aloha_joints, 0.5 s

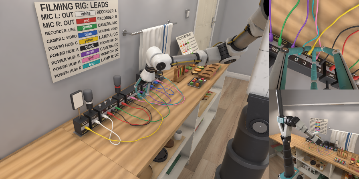R joints 31 42 -56 103 35 -77 -38, 582 -243 48, 30 -1 -96, 3 100 0, 4, tips 0 -17 198, 4 1 199, -4 2 199. Torso joints 466. Base. Camera 48 555 600, 52 -72 -46, -81 -59 0
[0.545, 0.741, -0.972, 1.805, 0.608, -1.351, -0.664, 0.02, 0.000, -0.017, 0.198, 0.004, 0.001, 0.199, -0.004, 0.002, 0.199, 0.466, 0.000, 0.000, 0.000]

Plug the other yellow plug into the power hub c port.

[0.559, 0.710, -0.979, 1.734, 0.603, -1.311, -0.691, 0.09, 0.000, -0.003, 0.194, -0.016, -0.010, 0.189, 0.016, -0.010, 0.189, 0.466, 0.000, 0.000, 0.000]
